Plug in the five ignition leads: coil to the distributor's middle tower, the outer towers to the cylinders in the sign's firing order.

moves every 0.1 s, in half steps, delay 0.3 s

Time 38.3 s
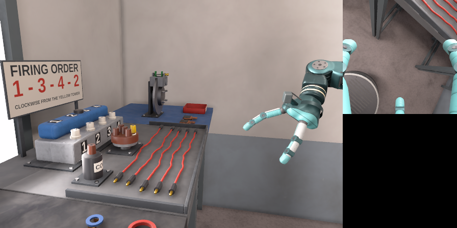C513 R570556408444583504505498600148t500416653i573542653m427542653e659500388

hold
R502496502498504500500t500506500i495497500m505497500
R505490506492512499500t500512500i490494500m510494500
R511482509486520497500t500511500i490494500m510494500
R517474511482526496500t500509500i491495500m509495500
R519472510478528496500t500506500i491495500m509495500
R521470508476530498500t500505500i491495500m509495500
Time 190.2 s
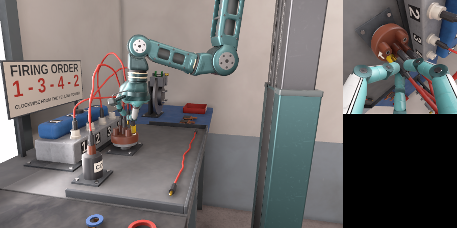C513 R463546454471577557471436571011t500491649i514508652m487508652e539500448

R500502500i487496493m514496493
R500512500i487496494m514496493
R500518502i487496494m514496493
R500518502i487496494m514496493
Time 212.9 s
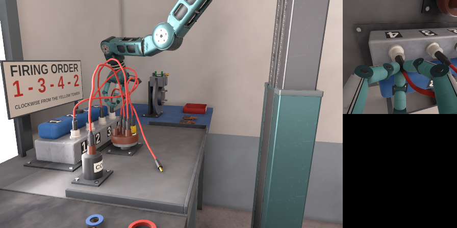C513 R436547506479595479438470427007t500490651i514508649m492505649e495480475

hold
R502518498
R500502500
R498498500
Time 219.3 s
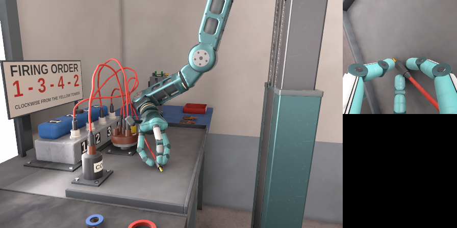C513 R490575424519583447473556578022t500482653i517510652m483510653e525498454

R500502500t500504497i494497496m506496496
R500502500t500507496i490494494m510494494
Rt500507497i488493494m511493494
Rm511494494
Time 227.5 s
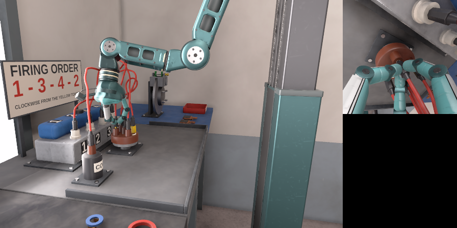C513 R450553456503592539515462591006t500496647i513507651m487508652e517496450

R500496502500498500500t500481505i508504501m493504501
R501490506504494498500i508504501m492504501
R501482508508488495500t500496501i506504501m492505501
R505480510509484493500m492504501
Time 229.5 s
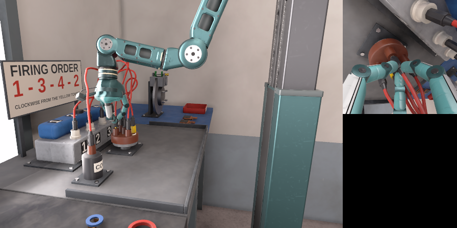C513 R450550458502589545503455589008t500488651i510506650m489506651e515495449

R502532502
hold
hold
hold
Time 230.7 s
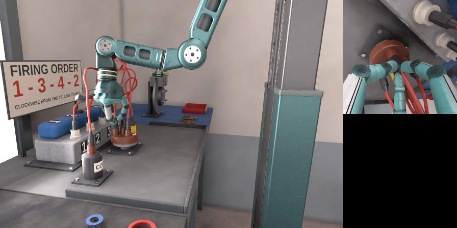C513 R450551457503589545503455589009t500487651i510506651m488507652e515495449

Ri510506502m491505501
Ri508505501m492505501
Ri506503500m494504500
Ri504502500m495503500
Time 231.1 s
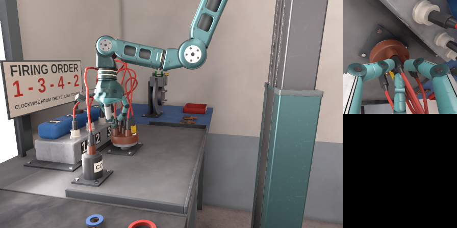C513 R450551457503589545503455589025t500478652i518510652m483510652e515495449

hold
R500496496502500500500
R501488488506500501500i499500501
R501474470512500499500
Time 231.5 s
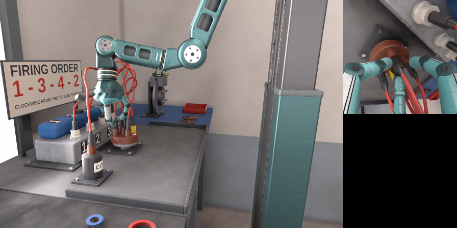C513 R450551457502589545503455589034t500477653i524514652m478513652e515495449

R502462454518498498500i498499500m499500500
R512470453518494500500i498499500
R529488460516488501500i498499499m501499500
R555502469514482501500m502499500
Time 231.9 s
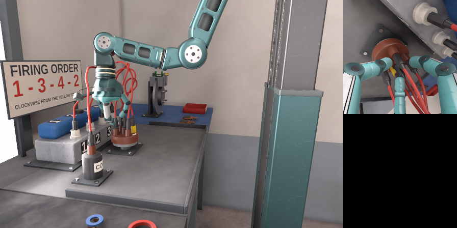C513 R450546452503585552502448585035t500477653i523513653m477513652e514495446

R571504472514478501500m503499500
R578504477514478501500
R580502479514482501500
R580498475512486501500
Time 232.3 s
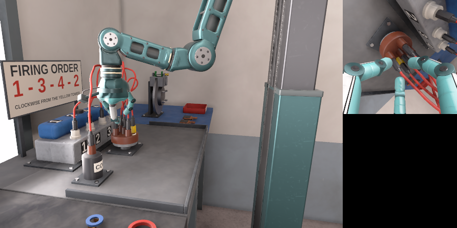C513 R460545445495579561493439579032t500477653i521512652m478513652e524498443

R579494473508490501500
R577490472506494499500
R574490474504496498500
R560492481
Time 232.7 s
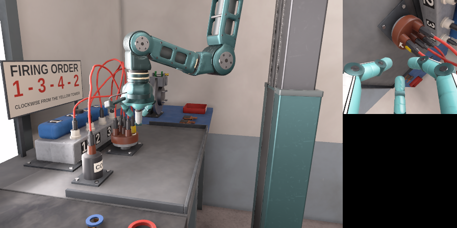C513 R477544440486573567485432572031t500477653i521512652m479512652e538500447

R543496490
R522498496500500500500
hold
hold
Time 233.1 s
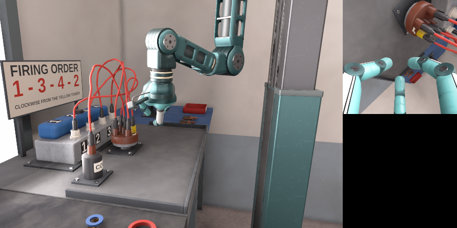C513 R490542436485572568483431570031t500477653i521512652m479512652e545500451

hold
hold
hold
hold
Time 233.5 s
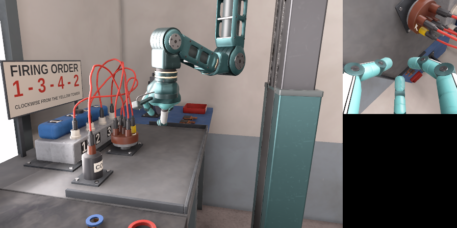C513 R491542436485572568483431570031t500477653i521512652m479512652e545500451

hold
hold
hold
hold
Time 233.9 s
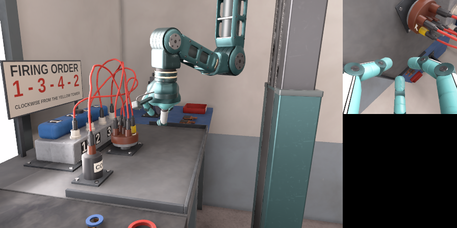C513 R491542436485572568483431570031t500477653i521512652m479512652e545500451

hold
hold
hold
hold
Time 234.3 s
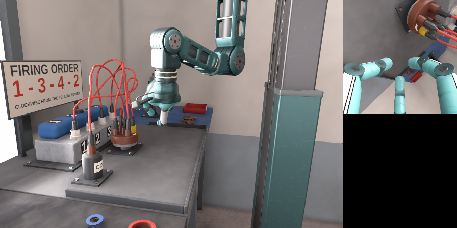C513 R490542436485572568483431570031t500477653i521512652m479512652e545500451

done
